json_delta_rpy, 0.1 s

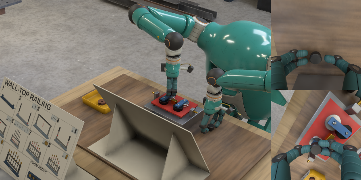R 447 -34 106, -1 -1 -100, 68 74 -1, 16, tips 0 -19 129, 12 14 130, -12 16 130. L 416 165 18, 1 1 -100, 99 15 1, 38, tips 0 28 129, 12 -27 131, -12 -27 131. Base. Camera 1591 1067 1082, -56 -65 -52, -76 65 1

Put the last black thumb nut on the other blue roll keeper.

{"right": {"rotation": {"roll": -0.2, "pitch": -0.1, "yaw": -12.6}, "grip": 0.01}, "left": {"grip": 0.31}}
